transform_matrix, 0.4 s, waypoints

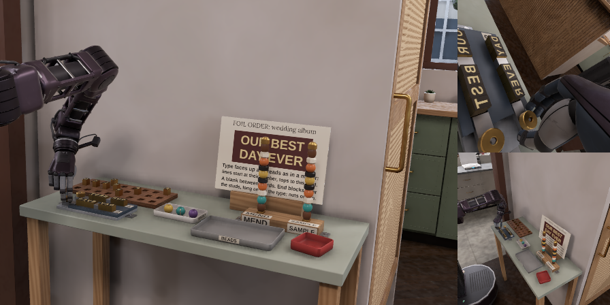R 393 -4 32, 0 1 -100, -77 -64 0, 26, tips 12 20 104, 20 59 105, 5 59 105, -8 34 53, -18 34 48. Base. Camera -551 -1042 462, 84 49 -21, 51 -86 5
matrix: 0.637 -0.771 -0.004 0.393 -0.771 -0.637 0.010 -0.004 -0.010 -0.003 -1.000 0.032; gripper: 0.026; thumb: 0.012 0.020 0.104; index: 0.020 0.059 0.105; middle: 0.005 0.059 0.105; ring: -0.008 0.034 0.053; little: -0.018 0.034 0.048
base: 0.000 0.000 0.000

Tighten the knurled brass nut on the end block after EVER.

matrix: 0.990 0.140 0.002 0.393 0.140 -0.990 0.001 -0.004 0.002 -0.001 -1.000 0.034; ring: -0.008 0.034 0.055; little: -0.018 0.033 0.050
